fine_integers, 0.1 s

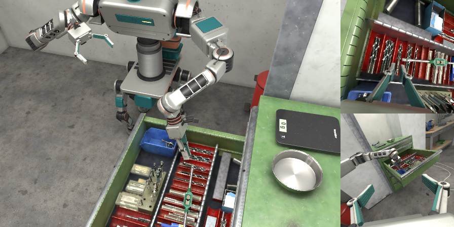R 517 -51 1030, 42 84 -34, 88 -47 -8, 144. L 763 435 747, 21 35 -91, 98 -1 22, 16. Camera 1572 629 1879, -66 -22 -72, -29 96 -2
51665,-5115,102991,-18777,-10501,-12475,14385,76286,43510,74738,-20786,-21423,-6180,1589

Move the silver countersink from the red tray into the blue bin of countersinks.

51664,-5116,103014,-18772,-10504,-12480,14393,77086,44411,72338,-20883,-21359,-6216,1585
